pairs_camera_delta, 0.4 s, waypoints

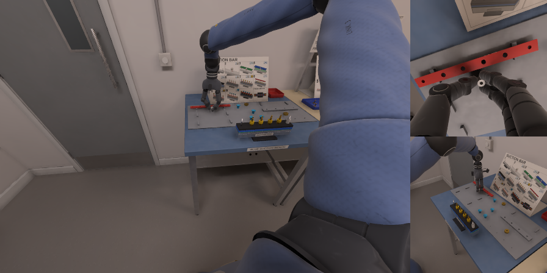R 39 -186 869, 1 78 63, 96 16 -21, 1, tips 0 -12 176, 15 10 177, -15 12 178. Base. Camera 428, 0 -78 -63

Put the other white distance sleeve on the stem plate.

position x=+0 y=-7 z=-8 grip=-1 thumb thumb_x=+0 thumb_y=+4 thumb_z=-2 index index_x=+0 index_y=-1 index_z=-1 middle middle_x=+0 middle_y=-4 middle_z=-2
